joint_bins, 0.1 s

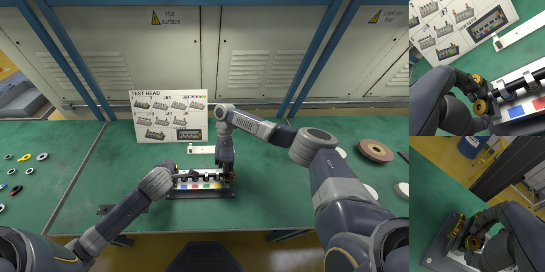R joints 14 72 -89 54 99 -108 -137, 451 -104 123, 0 0 -100, -100 1 0, 27, tips 15 26 124, 24 68 125, 7 68 125, -10 40 66, -22 39 59. L joints 67 26 -108 122 -5 -91 56, 394 124 123, 0 -1 -100, -99 -17 0, 27, tips 16 -26 125, 24 -67 125, 6 -68 125, -10 -40 66, -21 -39 60. Torso joints 652. Base. Camera 112 -1 710, 66 -1 -75, -2 -100 0

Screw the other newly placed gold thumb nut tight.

128 128 128 128 128 128 128 54 128 129 128 128 127 128 128 128 128 128 128 128 128 128 128 128 128 128 128 128 128 128 53 127 127 128 128 129 128 128 130 128 128 128 128 128 128 128 128 128 128 128
